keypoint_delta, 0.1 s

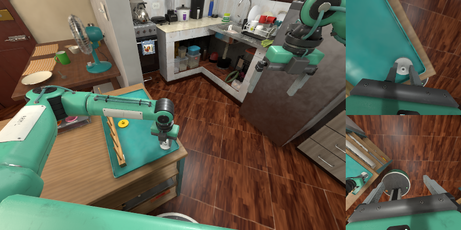R 306 253 350, 0 100 0, 99 0 -13, 110. L -34 553 347, -1 100 0, 97 1 -25, 32. Base. Camera 578, 0 72 69, 100 0 0

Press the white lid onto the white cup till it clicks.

R500500500 L500503500504500498495500501 B500500500
